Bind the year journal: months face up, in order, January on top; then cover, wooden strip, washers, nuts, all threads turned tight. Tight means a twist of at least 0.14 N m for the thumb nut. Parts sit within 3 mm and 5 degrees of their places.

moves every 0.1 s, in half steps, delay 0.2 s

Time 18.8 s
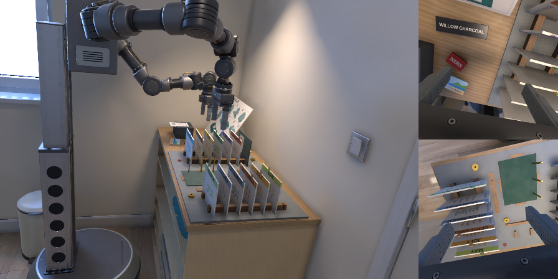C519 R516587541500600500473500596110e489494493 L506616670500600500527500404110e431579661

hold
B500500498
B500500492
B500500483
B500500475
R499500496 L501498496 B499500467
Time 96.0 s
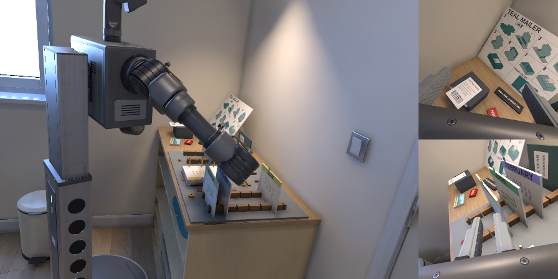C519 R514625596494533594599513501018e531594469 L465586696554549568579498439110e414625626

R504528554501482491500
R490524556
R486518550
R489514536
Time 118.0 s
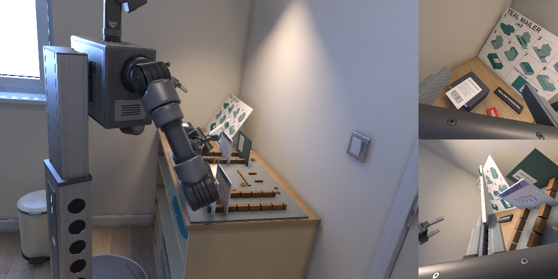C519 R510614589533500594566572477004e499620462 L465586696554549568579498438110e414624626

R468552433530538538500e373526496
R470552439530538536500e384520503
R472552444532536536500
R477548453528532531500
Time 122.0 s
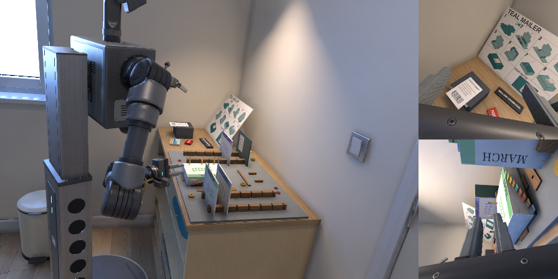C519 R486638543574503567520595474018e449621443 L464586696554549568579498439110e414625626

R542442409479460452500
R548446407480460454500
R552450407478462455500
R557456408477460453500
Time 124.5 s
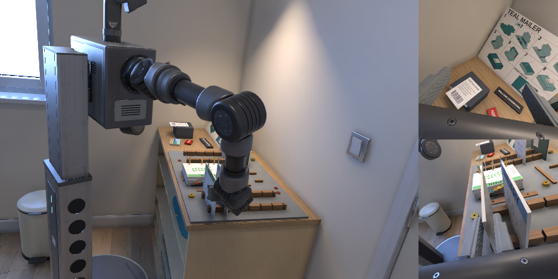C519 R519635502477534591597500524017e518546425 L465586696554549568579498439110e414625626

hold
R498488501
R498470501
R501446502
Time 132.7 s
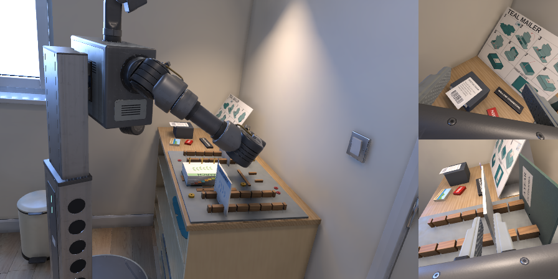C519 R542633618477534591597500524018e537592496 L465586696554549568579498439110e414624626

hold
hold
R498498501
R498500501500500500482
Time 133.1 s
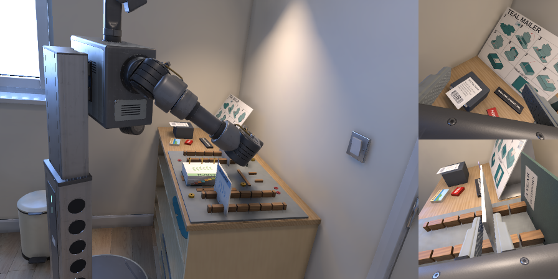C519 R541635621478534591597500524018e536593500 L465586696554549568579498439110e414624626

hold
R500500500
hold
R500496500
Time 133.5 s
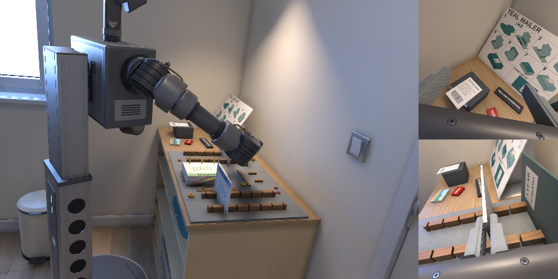C519 R541635621478534591597500524004e536593500 L465586696554549568579498439110e414624626

R500480500
R500458500
R500432500
R497418497501502502500
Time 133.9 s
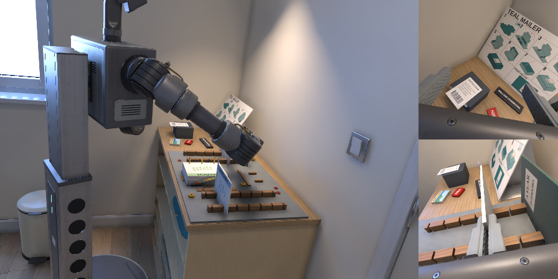C519 R541632621478534591597500524004e537592499 L465586696554549568579498439110e414624626

R490422489505508509500
R480434479511518519500
R470452468515526531500
R465464459519532536500
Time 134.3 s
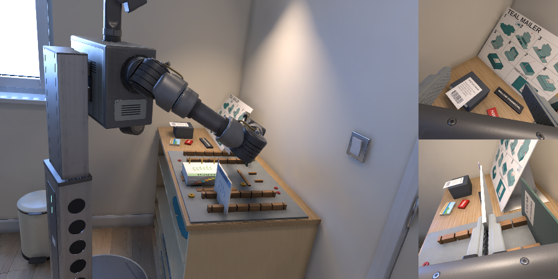C519 R539617620480532593598504519004e540587495 L465586696554549568579498439110e414624626

R457478451522536539500
R454488446523538543500
R450498441524538545500
R448508438526538544500
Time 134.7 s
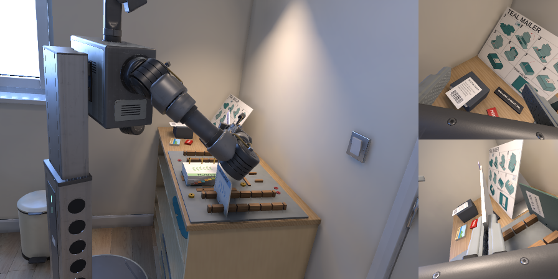C519 R531610610498515599595530497004e532597481 L465586696554549568579498438110e414624626

R447518434528538543500e397576447
R448528429529538545500e382576453
R449536427530536544500
R448540425530538543500
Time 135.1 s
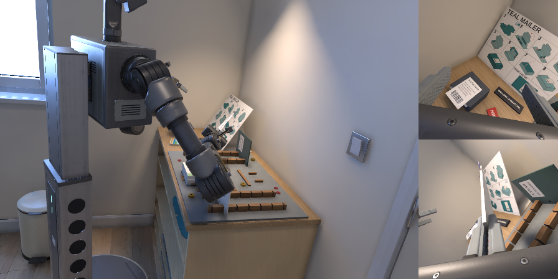C519 R522611598520502598580557482004e514612467 L465586696554549568579498439110e414624626

R450544424529538541500
R451548426529538541500
R452552430531540540500
R455552433531540540500
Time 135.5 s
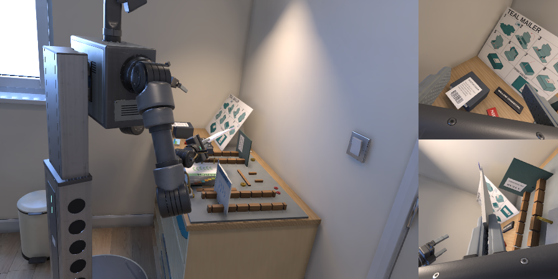C519 R511619582547493588551584479004e484625459 L465586696554549568579498439110e414624626

R460550440528536537500
R464550445525534536500
R470544456521528529500
R477540466516522522500
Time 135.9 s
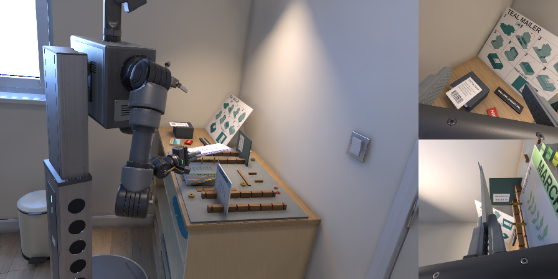C519 R501631566574495567515598491004e454629457 L464586696554549568579498439110e414624626

R488532483509512514500
R496524495504504505500
R500514500
R501506502
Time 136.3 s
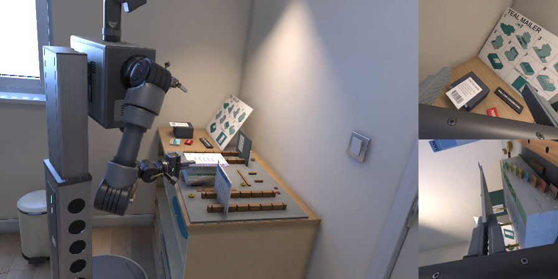C519 R497639559583500556500600500004e439629459 L464586696554549568579498439110e414624626

hold
hold
R500500500
hold
hold
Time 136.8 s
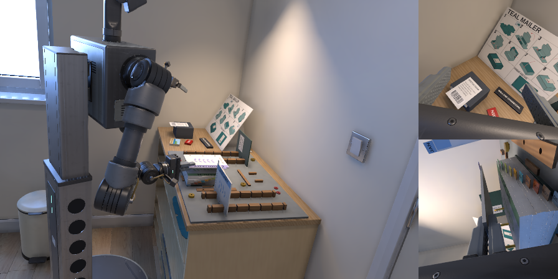C519 R497641560583500556500600500004e439629460 L465586696554549568579498439110e414624626

R498504501
R498508501502502499500
R498512501
R500514500500500500500
R500510500490500497500
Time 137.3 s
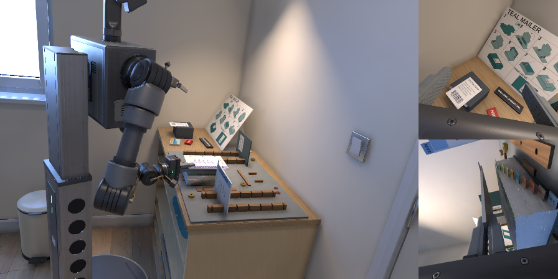C519 R497642560583500555500600501004e438629460 L465586696554549568579498439110e414624626

R500502500482500496500
R498498501479500495500
R498500501481500494500
hold
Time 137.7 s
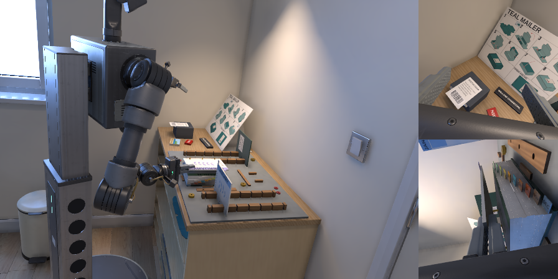C519 R497643560583503555502600492004e438629461 L465586696554549568579498439110e414624626

R501500502496500499500
hold
R500498500
R500498500502500499514e508502499
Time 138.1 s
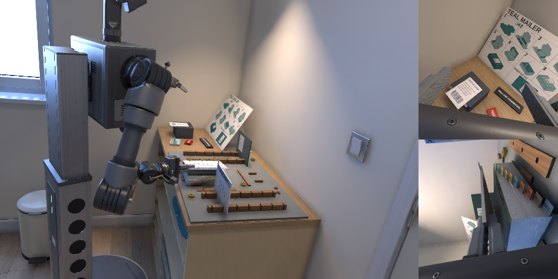C519 R497644560583506555504599484004e438629461 L465586696554549568579498439110e414624626

hold
R500500500500500500500
hold
R497500499
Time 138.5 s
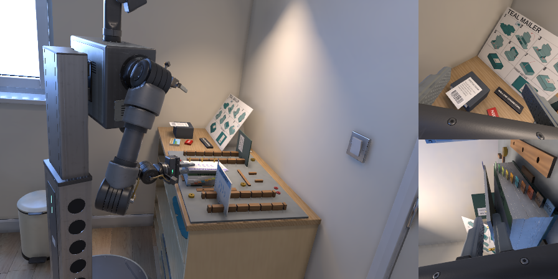C519 R497644560583505555504599485018e439630461 L465586696554549568579498439110e414625626

R494500496498500505500
R486502490494500508500
R472502480496500506500
R458498472
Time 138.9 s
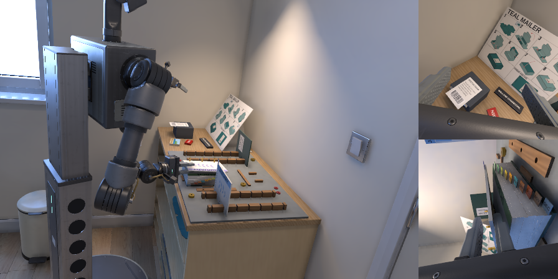C519 R496644559583508555501599483018e438629461 L465586696554549568579498439110e414624626

R453492470
R457486468499498498500
R473484461495492491500
R493484450490484484500
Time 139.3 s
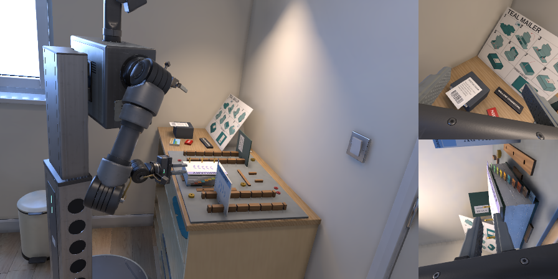C519 R488643554583510555500598482018e433626456 L465586696554549568579498439110e414624626

R512480438487476475500
R524480430484470467500
R537480423480466462500
R543480423478462461500
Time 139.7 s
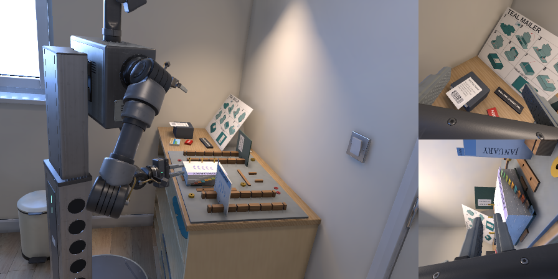C519 R487639542576504565517595475018e440618441 L464586696554549568579498439110e414625626

R549480421477460459500e649396422
R554480419477460457500
R559482420477460457500
R561484421477460457500
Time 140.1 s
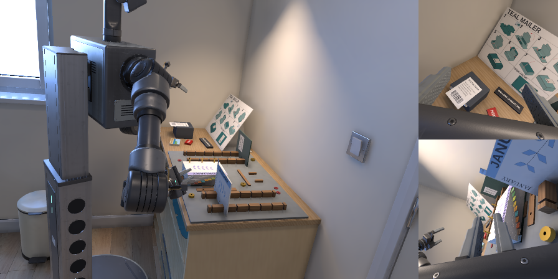C519 R495635527557497582547583470018e468600421 L465586696554549568579498439110e414624626

R561486426477460457500
R561486427474460456500
R562490434475460458500
R562492440475460460500
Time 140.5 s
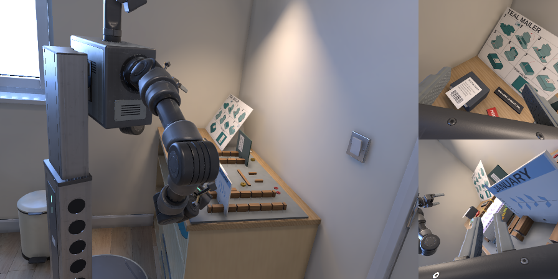C519 R510631508525501597581554479018e495574415 L465586696554549568579498439110e414624626

R561494449475460460500
R558496459477462459500
R554500473479464463500
R546502486480466467500
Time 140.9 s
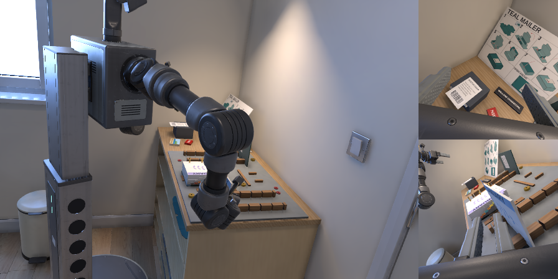C519 R523630496497516599597524499018e512555420 L465586696554549568579498439110e414624626

R535506503482472472500
R526510519486478479500
R507516538492488490500
R493520551
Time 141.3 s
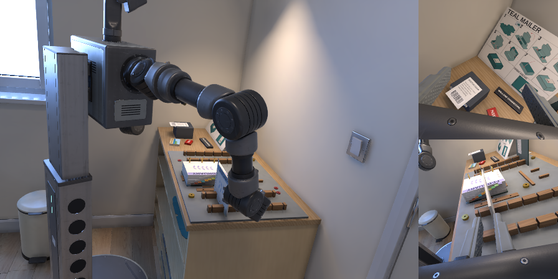C519 R532631494480532593598503520018e519545425 L465586696554549568579498439110e414624626

R488518549499500498500
R489512536
R494508519
R498502507
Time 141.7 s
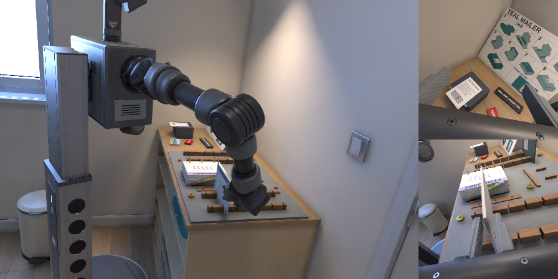C519 R531634504478534591597500524018e518548424 L465586696554549568579498439110e414624626

hold
R500500500
hold
R500500500500500500482
hold
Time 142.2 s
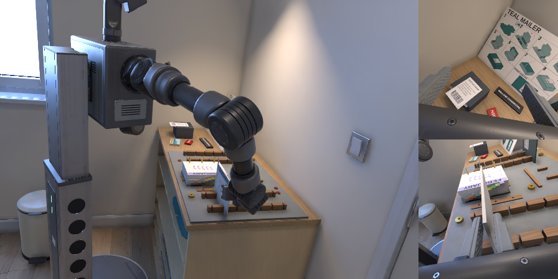C519 R531635505478534591597500524018e517550424 L465586696554549568579498439110e414624626

hold
hold
hold
hold
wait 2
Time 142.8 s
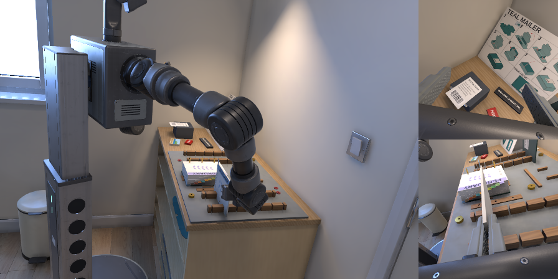C519 R531635505478534591597500524004e517550424 L465586696554549568579498439110e414624626

R500496500
R500480500
R498460501
R499434503
R499418503501500502500
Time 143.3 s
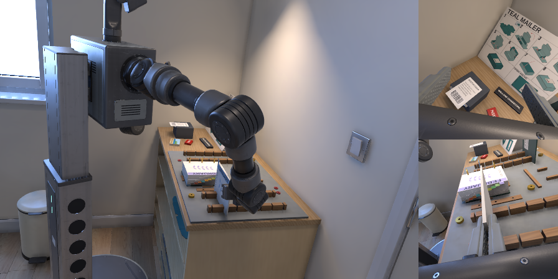C519 R531633505478535591597500524004e518548424 L465586695554549568579498439110e414624626

R492424513508506510500
R485442529516514520500
R478460540521522531500
R474474547523528536500
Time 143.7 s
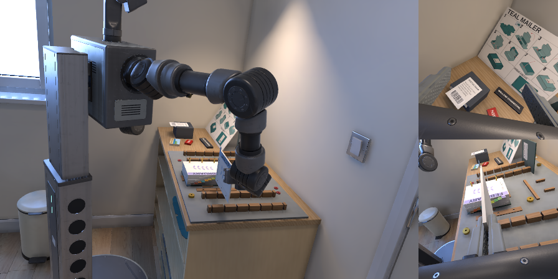C519 R530618507479533592598502522004e524532431 L465586696554549568579498439110e414624626

R470488553527532541500
R466498559528532543500
R463506564529534545500
R461512565529536545500
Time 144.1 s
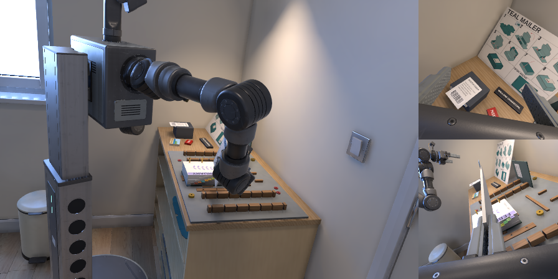C519 R525612516492513599597526505004e520542426 L465586695554549568579498439110e414624626

R461520565526536544500
R461526565526534544500
R461530563527534546500
R459534563527536546500
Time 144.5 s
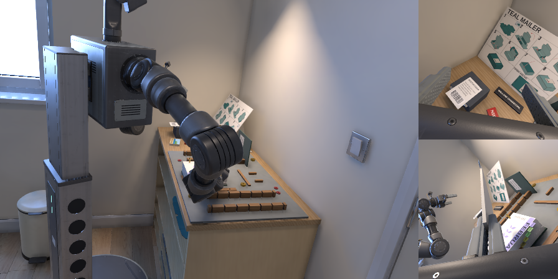C519 R517615530518493598582557489004e506571420 L465586696554549568579498439110e414624626

R460538561526536544500
R461538558526536544500
R462542554525536546500
R466540548524536545500
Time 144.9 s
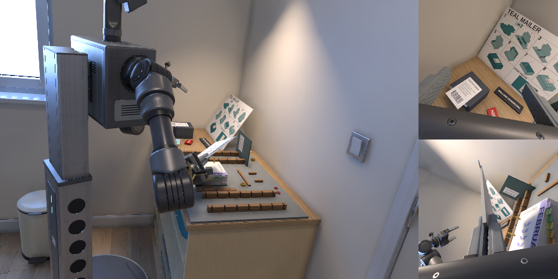C519 R509622544547485587554583485004e481603427 L465586696554549568579498439110e414624626

R469540545523534541500
R472540540520532540500
R477538531518528534500
R483534523514522527500
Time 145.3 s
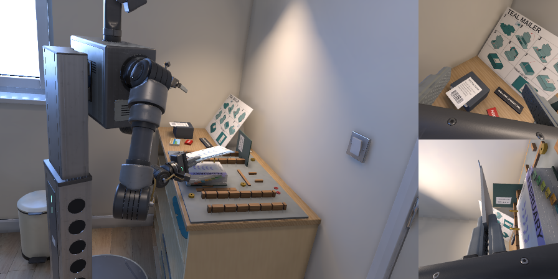C519 R501631555572491569521597492004e453623446 L465586696554549568579498439110e414624626

R491528512507512514500
R496522501
R499514498
R502506499
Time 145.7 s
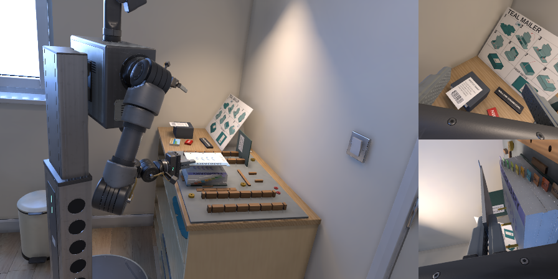C519 R497638560583500555500600500004e437629460 L464586696554549568579498439110e414624626

hold
hold
hold
hold
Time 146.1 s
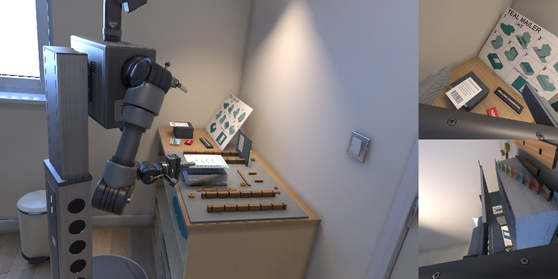C519 R497641560583500556500600500004e437629460 L465586696554549568579498439110e414624626

R499504498502500499500
R497510499
R497514499
R500514500
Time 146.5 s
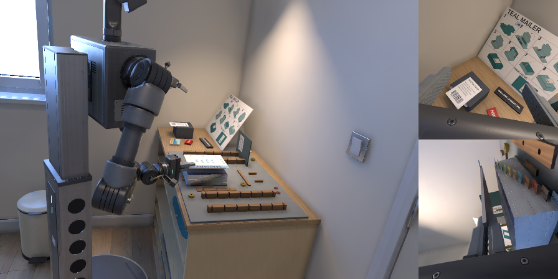C519 R497641559583500556500600500004e437629460 L465586696554549568579498439110e414624626

R500508500491500499500
R501498502483500495500
R499494503479500495500
R499494503481500494500
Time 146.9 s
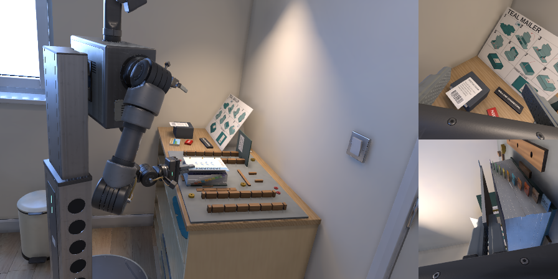C519 R497643560583502556501600496004e437629460 L465586696554549568579498439110e414624626

R500494500489500498500
R500498500
hold
hold
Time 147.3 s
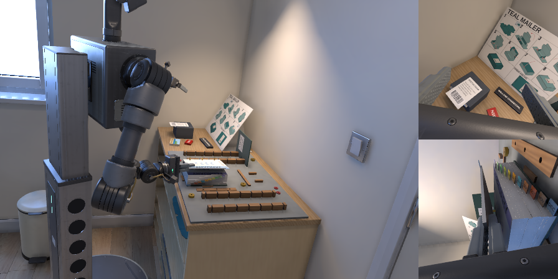C519 R497642560583506555503599485004e436629461 L465586696554549568579498439110e414624626

R500500500499500498514
hold
hold
R500498500
R497498499501500502500
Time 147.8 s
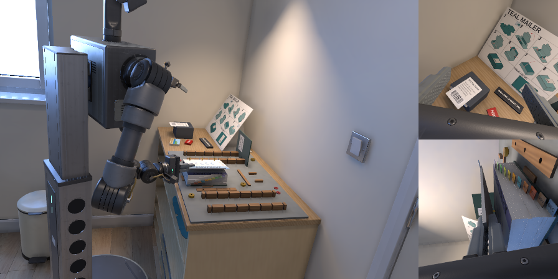C519 R497643560583506555504599484006e436629461 L465586696554549568579498439110e414624626

R494502496498500505500
R487502492494500508500
R473500482
R461498473499500503500
